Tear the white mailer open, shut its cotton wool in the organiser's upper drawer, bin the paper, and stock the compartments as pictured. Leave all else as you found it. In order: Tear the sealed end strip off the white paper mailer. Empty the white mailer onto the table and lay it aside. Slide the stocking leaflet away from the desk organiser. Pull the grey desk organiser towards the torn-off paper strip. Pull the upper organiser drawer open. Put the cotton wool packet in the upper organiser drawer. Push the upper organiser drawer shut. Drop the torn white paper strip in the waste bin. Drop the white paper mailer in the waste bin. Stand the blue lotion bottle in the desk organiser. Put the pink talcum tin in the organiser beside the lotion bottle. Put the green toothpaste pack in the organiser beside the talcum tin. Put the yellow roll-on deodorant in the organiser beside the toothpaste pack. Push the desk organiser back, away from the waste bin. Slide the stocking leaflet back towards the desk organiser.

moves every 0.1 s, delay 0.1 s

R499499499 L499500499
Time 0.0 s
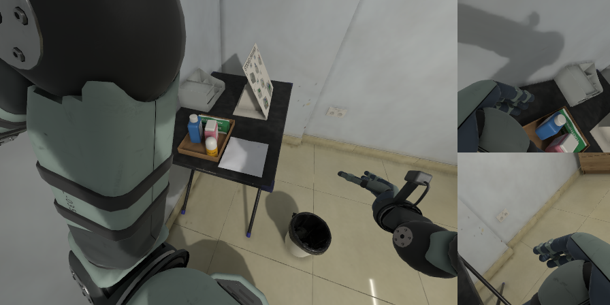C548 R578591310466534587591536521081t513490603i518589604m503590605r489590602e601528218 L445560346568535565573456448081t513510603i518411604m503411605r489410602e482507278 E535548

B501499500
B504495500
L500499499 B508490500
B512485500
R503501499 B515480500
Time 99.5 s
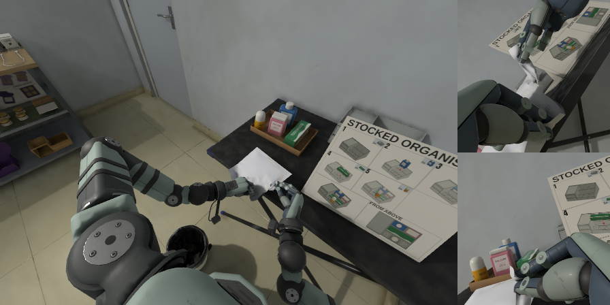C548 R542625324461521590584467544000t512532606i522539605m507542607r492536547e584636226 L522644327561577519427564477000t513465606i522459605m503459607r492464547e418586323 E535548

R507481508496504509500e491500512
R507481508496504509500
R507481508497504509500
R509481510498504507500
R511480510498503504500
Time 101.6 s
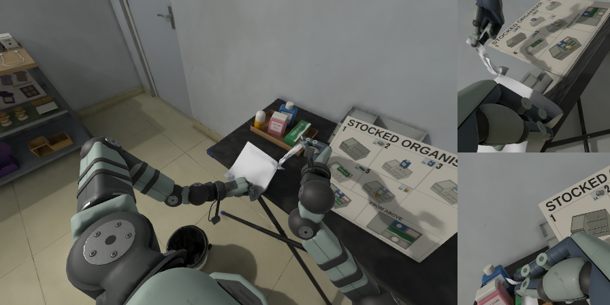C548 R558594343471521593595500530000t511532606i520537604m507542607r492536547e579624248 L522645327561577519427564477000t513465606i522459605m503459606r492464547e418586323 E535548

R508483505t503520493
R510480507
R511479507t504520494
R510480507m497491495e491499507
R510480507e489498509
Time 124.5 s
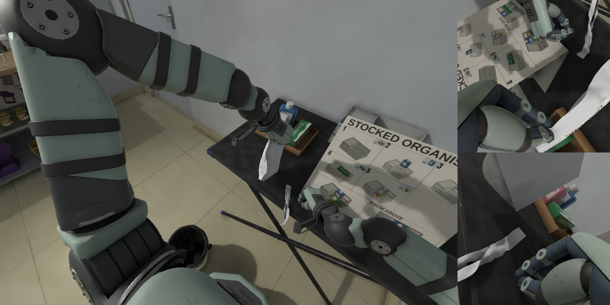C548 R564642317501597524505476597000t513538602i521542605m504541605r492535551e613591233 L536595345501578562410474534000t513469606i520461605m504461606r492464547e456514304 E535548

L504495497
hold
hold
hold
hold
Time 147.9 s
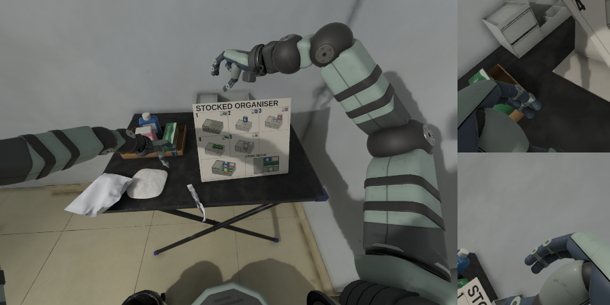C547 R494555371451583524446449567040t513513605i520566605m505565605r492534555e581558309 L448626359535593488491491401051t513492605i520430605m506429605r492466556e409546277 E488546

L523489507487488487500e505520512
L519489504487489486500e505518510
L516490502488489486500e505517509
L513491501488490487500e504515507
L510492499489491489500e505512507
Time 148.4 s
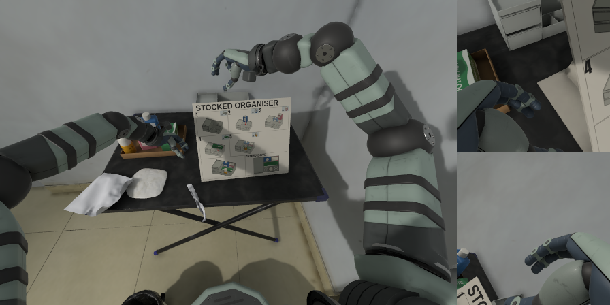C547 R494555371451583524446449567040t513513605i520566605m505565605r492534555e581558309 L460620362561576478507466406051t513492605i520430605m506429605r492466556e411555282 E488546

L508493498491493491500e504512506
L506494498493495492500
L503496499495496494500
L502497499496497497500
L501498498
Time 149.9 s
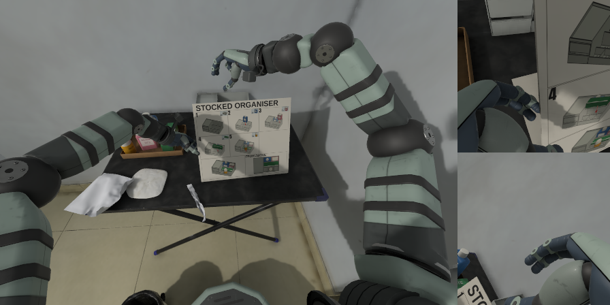C547 R494555371450583524446449567040t513513605i520566605m505565605r492534555e581558309 L473619362574562474511450414040t513487605i520436605m505435605r492466556e416561287 E488546

L509501499501500500500t500496500i500505500m500505500
L502500499t500496500i500504500m500505500
Lt499496500i500504500m500505500
Lt499495500i500504500m500505500
Lt500495500i500504500m500505500
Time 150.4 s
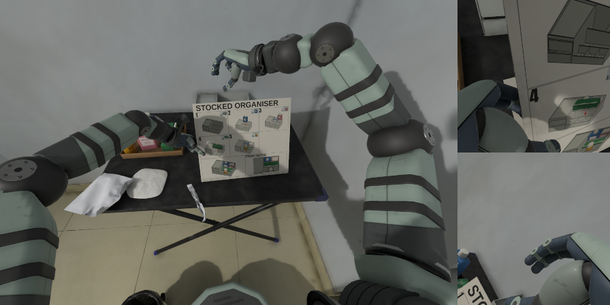C547 R494555371450583524446449567040t513513605i520566605m505565605r492534555e581558309 L477620362574562474511451413026t513482605i520443605m505443605r492466556e418562288 E488546

Lt500495500i500504500m500505500
Lt500495500i500504500m500505500
Lt500495500i500505500m500505500
Lt500495500i500505500m500505500
Lt500495500i500505500m500505500
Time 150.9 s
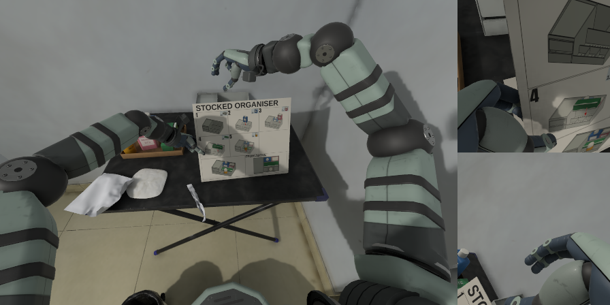C547 R494555371450583524446449567040t513513605i520566605m505565605r492534555e581558309 L477620362574562474511451413012t513474605i520449605m505451605r492466556e418562288 E488546

Lt500495500i500505500m500505500
L502499498t500495500i500505500m500505500
L513499495t500494500i500505500m500501500
L525499491500501500500t500497500m500501500
L532499488t501491496i498504498m499505497r500500499
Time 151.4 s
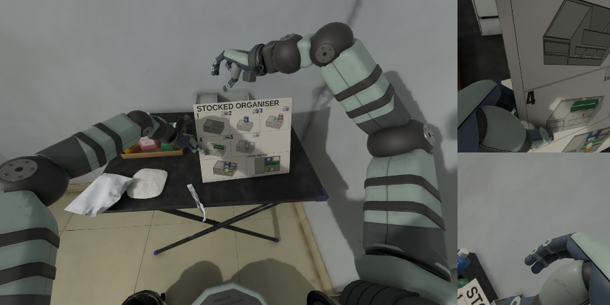C547 R494555371451583524446449567040t513513605i520566605m505565605r492534555e582558309 L481620361574562474511451413001t512468605i521455606m506455606r492466556e419562288 E488546

L534499488500501500500t502483492i497508496m499509495r500500497
L534499488500501500500t503477489i497511495m499511494e513505506
L534498488r500500498e514505506
L533499488500501500500i497511495r500500498e515502505
L533498488501502500500r500500498
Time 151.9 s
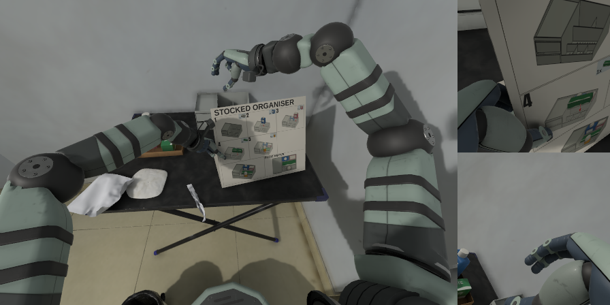C547 R494555371450583524446449567040t513513605i520566605m505565605r492534555e581558309 L499620355573562473509451414000t513467604i520456605m507457605r492466553e424563290 E488546

L533498488r500500498
L533499489500501499500
L533499489r500500498
L532499488500502500500
L529499489
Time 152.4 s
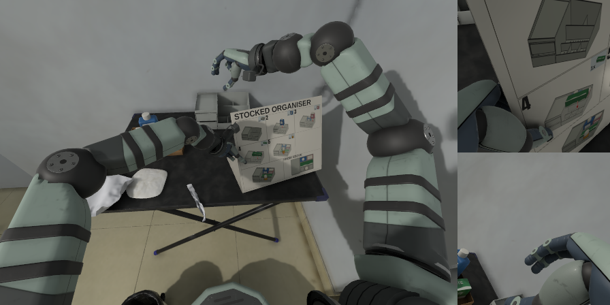C547 R494555371450583524446449567040t513513605i520566605m505565605r492534555e581557309 L517620349573562471507451413000t513467604i518456605m507458605r492466550e433562293 E488546

L524499491r500499498
L513498494
hold
L499499498
Lr500499499
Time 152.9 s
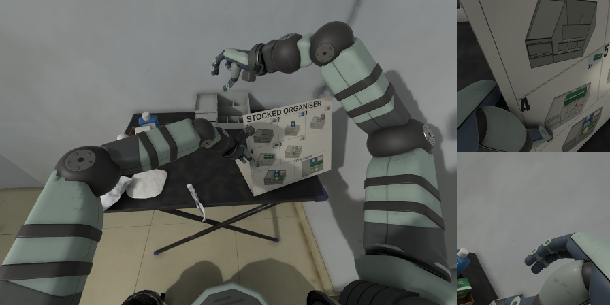C547 R494555371450583524446449567040t513513605i520566605m505565605r492534555e581557309 L525620347573562470507451413000t513468604i518456605m507458605r492465548e440562294 E488546

hold
hold
L499499499
L498499499
hold
hold
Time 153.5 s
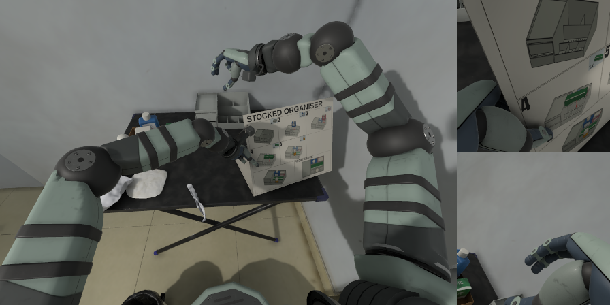C547 R494555371450583524446449567040t513513605i520566605m505565605r492534555e581557309 L525620347573562470507451413000t513467604i518456605m507458605r492464547e440562294 E488546

hold
Lt500488496i500505498m498505497
Lt501500500i500501500m500501500
Lt500501500i500499500m500499500
hold
Lt500500499i499499500m500499500
Li499499500m501498500
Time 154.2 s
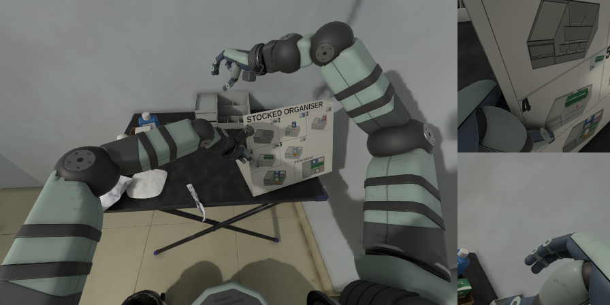C547 R494555371450583524446449567040t513513605i520566605m505565605r492534555e581557309 L525620347573562470506451413002t513470605i519455606m507456605r492464547e440562294 E488546

Lt500504500i500495500m501494500
Lt500509500i501489500m500489500r500501504
Lt500510500i501488500m500489500r500501505
Lt500511500i501489500m499488500r500500505
Lt500511500i501490500m500489500r500501505
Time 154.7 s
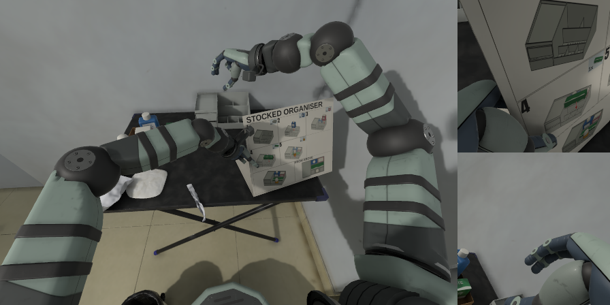C547 R494555371450583524446449567040t513513605i520566605m505565605r492534555e581557309 L525620347573562470506451413019t513477604i519445606m507446605r492465550e440562294 E488546

Lt500511500i501490500m498489500
Lt500506500
Lr500500501
hold
hold
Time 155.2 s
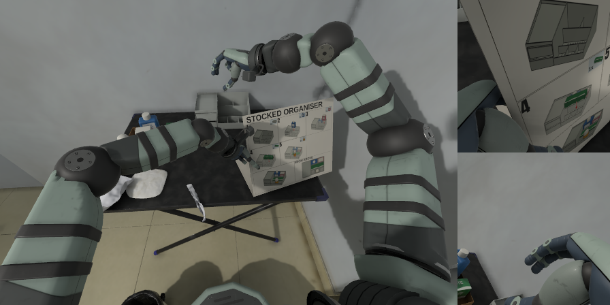C547 R494555371450583524446449567040t513513605i520566605m505565605r492534555e581557309 L525620347573562470506451413045t513490604i520432606m505432605r492466555e440562294 E488546

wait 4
L494498497
L484495493
L476492490500501500500
L473492488501501501500
L476491487503503504500
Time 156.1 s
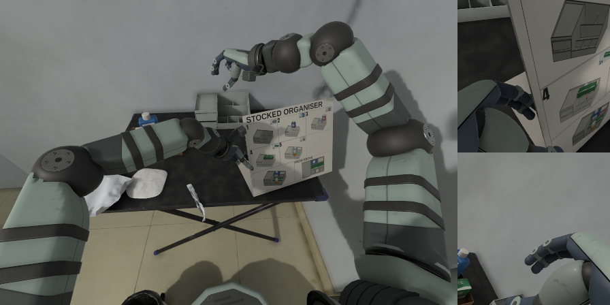C547 R494555371450583524446449567040t513513605i520566605m505565605r492534555e581557309 L518618344572562470506451413045t513490604i520432606m505432605r492466555e433560292 E488546

L482490486506506507500
L487490485508508510500e492486494
L489490485509508511500e496485494
L490490485510508511500
L491490484510509511500
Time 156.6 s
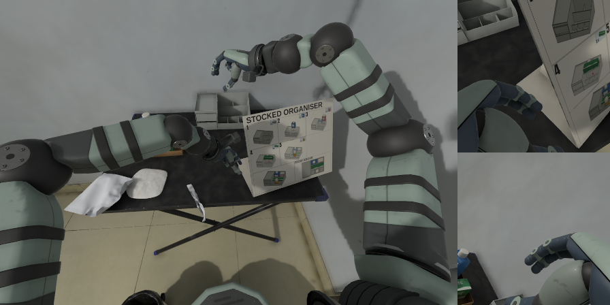C547 R494555371450583524446449567040t513513605i520566605m505565605r492534555e581558309 L509614337558577472502464407045t513490604i520432606m505432605r492466555e426553288 E488546

L491490485509509512500
L491490485509508512500
L491490484509508511500
L490491484509509511500
L490491485510509511500
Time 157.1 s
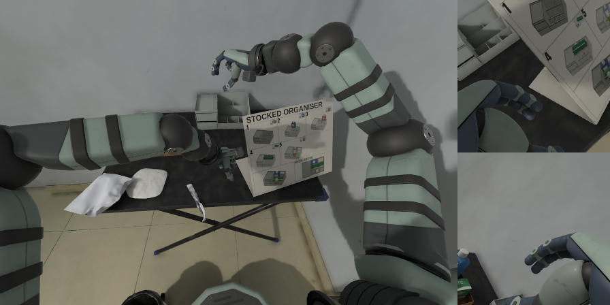C547 R494555371450583524446449567040t513513605i520566605m505565605r492534555e581558309 L503609329535591479492481402045t513490604i520432606m505432605r492466555e426542283 E488546

L491491484510509511500
L491491484509508511500
L491491484509508511500
L492492486508508510500
L494493489506506508500
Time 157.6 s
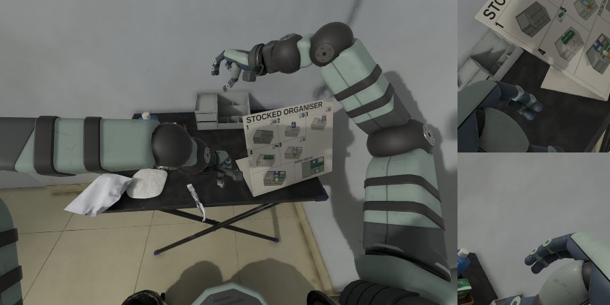C547 R494555371450583524446449567040t513513605i520566605m505565605r492534555e581558309 L497605322513599493478496402045t513490604i520432606m505432605r492466555e427532277 E488546

L496496493504503505500
L498498496
hold
L499500499500500500500
hold
B502498503
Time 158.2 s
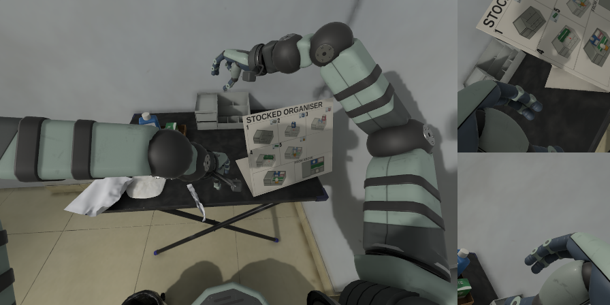C547 R494555371450583524446449567040t513513605i520566605m505565605r492534555e581558309 L496604320507600497475499403045t513490604i520432606m505432605r492466555e428529275 E488546

L500499499 B506493514
B513485528
B521477543
B528470554
B532466563
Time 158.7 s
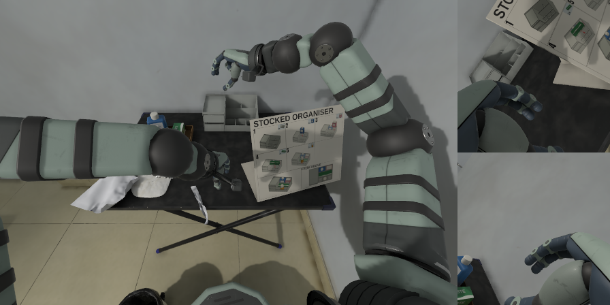C546 R494555372451583525446448567040t513513605i520566605m505565605r492534555e581558311 L496604321507600498474499403045t513490604i520432606m505432605r492466555e428529276 E488546

B535464569
B537463572
B536463572
B534465568
B530469560
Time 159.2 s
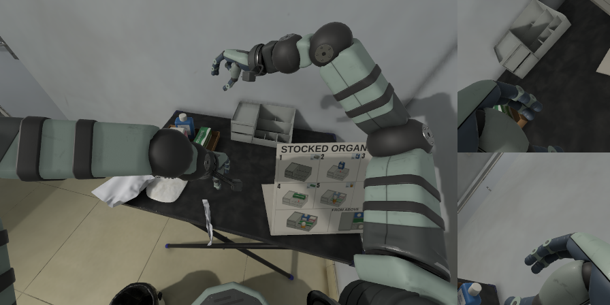C547 R494555372450583524446449567040t513513605i520566605m505565605r492534555e581558309 L496604320507600497474499403045t513490604i520432606m505432605r492466555e427529275 E488546

B525474550
B519480539
B512487525
hold
hold
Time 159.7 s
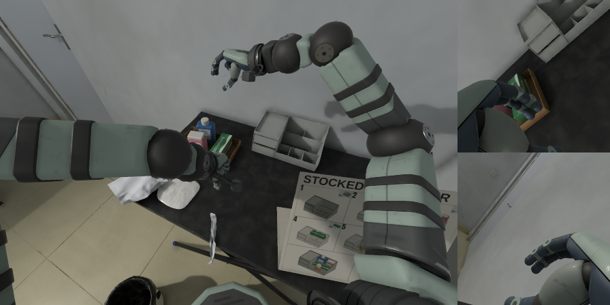C547 R494555371450583524446449567040t513513605i520566605m505565605r492534555e581557308 L496604319507600497474499403045t513490604i520432606m505432605r492466555e427529274 E488546

hold
hold
hold
hold
hold
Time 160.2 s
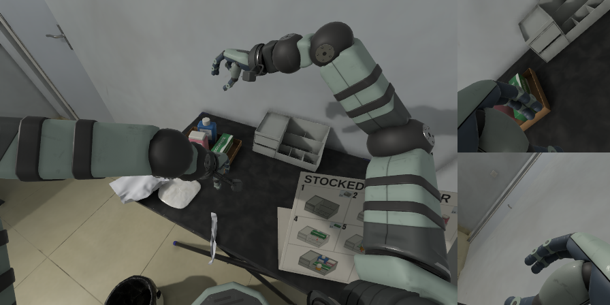C547 R494555372450583524446449567040t513513605i520566605m505565605r492534555e581558310 L496604320507600497475499403045t513490604i520432606m505432605r492466555e428529275 E488546

hold
R499499498
R499501500
R499505502499499499500
R498509504e498499501
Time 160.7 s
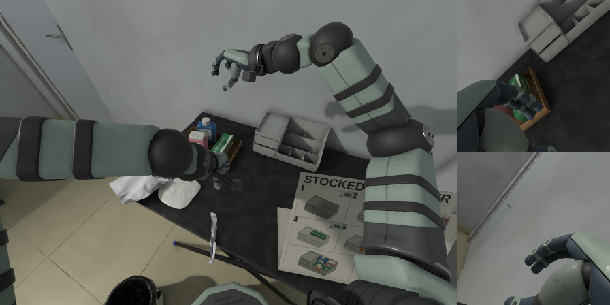C547 R494555372450583524446449567040t513513605i520566605m505565605r492534555e581558310 L496604320507600497474499403045t513490604i520432606m505432605r492466555e428529275 E488546

R498514507498498498500e498497500
R500519510498498498500e499499500
R501524512498498498500e498500501
R504528515497497497500e497499501
R508531518498497496500e497499501
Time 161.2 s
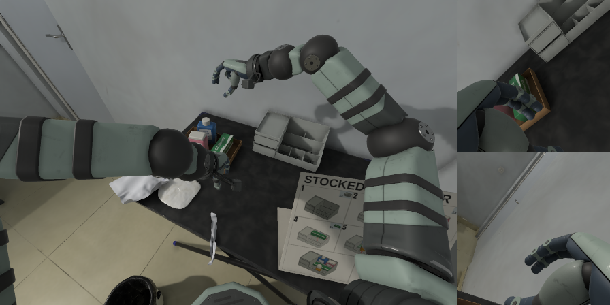C547 R494565377453586519442453567040t513513605i520566605m505565605r492534555e581557309 L496604320507600497474499403045t513490604i520432606m505432605r492466555e428529275 E488546

R513533519499497495500e497498501
R519535520499497495500e499499500
R525536520500497495500e500500500
R531536520501497493500e499499500
R537534519502497492500e499499500
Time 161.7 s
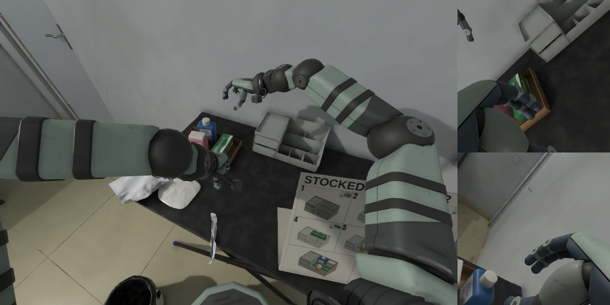C547 R503584388459590514434460564040t513513605i520566605m505565605r492534555e581556309 L496604320507600497475499403045t513490604i520432606m505432605r492466555e428529275 E488546

R542531516503496491500e499498500
R546528513503495491500e500498499
R548524510504495490500e500499500
R549521507504495489500e501500499
R549516504503495489500e500500500
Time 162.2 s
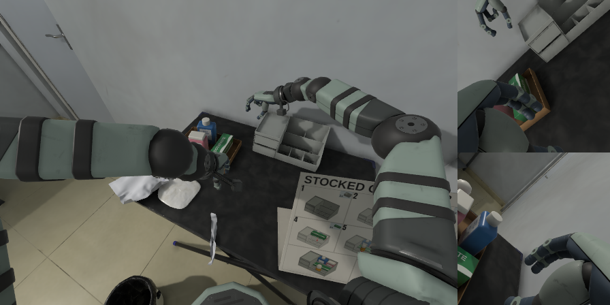C547 R527601397474595516423469556040t513513605i520566605m505565605r492534555e581555308 L496604320507600497474499403045t513490604i520432606m505432605r492466555e428529275 E488546

R547512500503495489500e501499500
R542509498502495489500
R538506497502495490500
R532504496501495491500
R525502495501496493500
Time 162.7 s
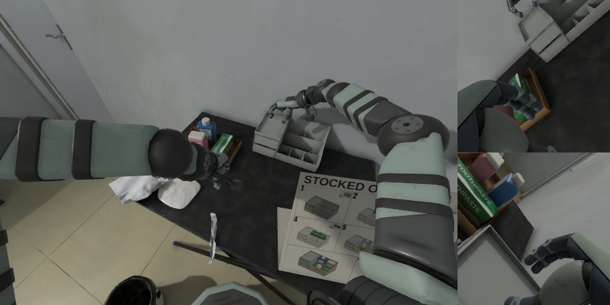C547 R553608398491598520413483547040t513513605i520566605m505565605r492534555e583554307 L496604320507600497474499403045t513490604i520432606m505432605r492466555e427529275 E488546

R517500496501498495500
R510499497500499497500
R504499497
R500500498500500499500
hold
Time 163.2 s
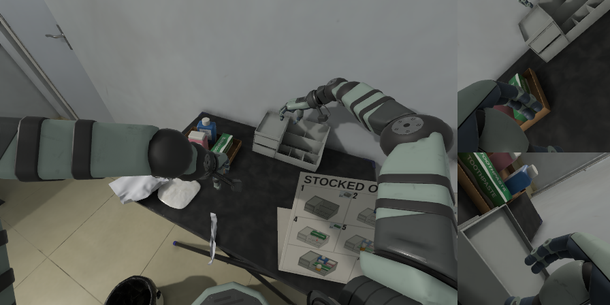C547 R562609397498598520410489543040t513513605i520566605m505565605r492534555e584554307 L496604320507600497474499403045t513490604i520432606m505432605r492466555e427529275 E488546

hold
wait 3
R497498497
hold
hold
hold
